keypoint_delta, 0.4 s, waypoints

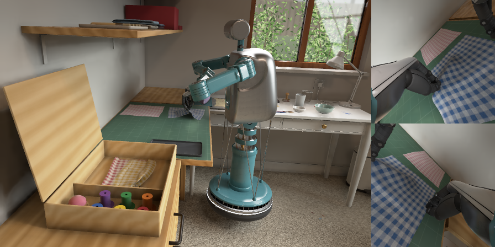R 50 472 1870, -4 100 1, -100 -4 8, 0, tips 16 40 123, 23 49 125, 7 47 124. L 34 472 1681, -3 100 1, 100 3 -8, 0, tips 15 -39 125, 23 -46 124, 7 -48 126. Base. Camera 532, 1 32 95, 100 -4 0

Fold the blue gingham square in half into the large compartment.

R497500496530500497478500501t500482501i502521502m500522502 L500500500t501483494i498504498m499508495
